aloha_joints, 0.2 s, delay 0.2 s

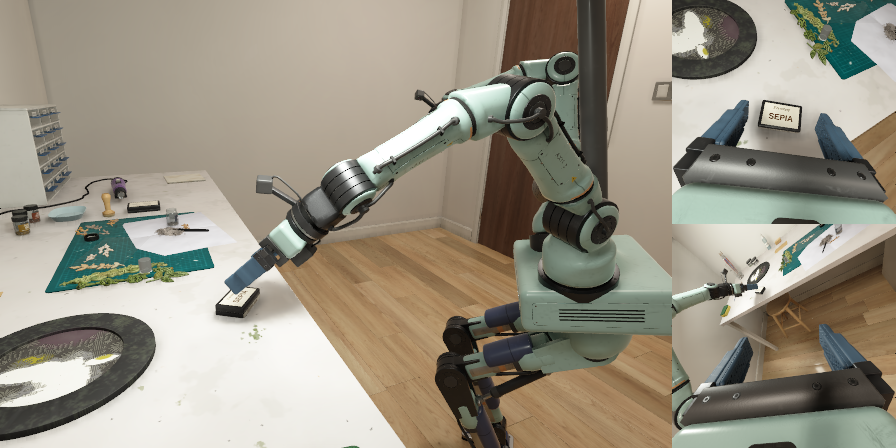R joints -7 -14 -5 117 51 51 107, 315 -89 236, 39 81 -44, 71 -57 -41, 94. L joints 38 20 0 79 43 25 111, 460 552 71, 73 12 -67, 16 -99 0, 94. Torso joints 151. Camera 111 1070 351, 34 -89 -31, -93 -36 2
[0.666, 0.342, 0.006, 1.373, 0.745, 0.443, 1.945, 1.00, -0.114, -0.236, -0.082, 2.039, 0.890, 0.893, 1.873, 1.00, 0.151]

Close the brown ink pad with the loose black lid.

[0.671, 0.226, -0.016, 1.449, 0.730, 0.494, 1.964, 1.00, -0.114, -0.236, -0.082, 2.039, 0.890, 0.893, 1.873, 1.00, 0.151]
